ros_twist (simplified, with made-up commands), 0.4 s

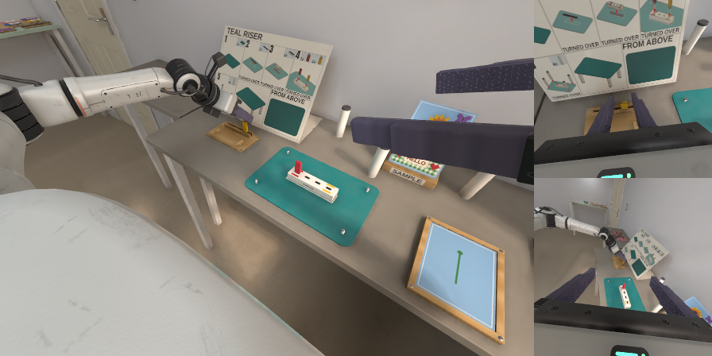R 394 51 347, 35 84 -42, 93 -34 10, 128. L 602 487 78, 71 0 -71, 0 -100 0, 40. Base. Camera 134 47 460, 55 41 -73, 59 -81 0

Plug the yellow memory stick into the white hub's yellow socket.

right_twist: {linear: {x: 0.000, y: 0.000, z: 0.000}, angular: {x: 0.00, y: 0.00, z: 0.00}}
right_gripper: {position: 0.128}
left_twist: {linear: {x: 0.005, y: 0.002, z: -0.081}, angular: {x: 0.00, y: 0.00, z: 0.00}}
left_gripper: {position: 0.040}
cmd_vel: {linear: {x: 0.000, y: 0.000}, angular: {z: 0.000}}
